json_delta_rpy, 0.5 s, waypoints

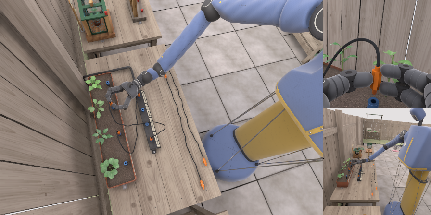R 870 -490 182, 94 34 0, 34 -94 6, 9, tips 0 -18 157, 15 15 160, -15 14 160. Base. Camera 813 -18 1170, -19 -33 -93, -92 39 5

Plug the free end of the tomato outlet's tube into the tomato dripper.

{"arm": {"position": {"x": -1.2, "y": -1.0, "z": -6.9}, "grip": 0.00, "thumb": {"thumb_x": 0.0, "thumb_y": 14.2, "thumb_z": -8.1}, "index": {"index_x": 0.0, "index_y": -14.0, "index_z": -8.1}, "middle": {"middle_x": 0.0, "middle_y": -12.3, "middle_z": -7.1}}, "base": {"forward": 0.0, "left": -0.1, "turn_left": 0.0}}
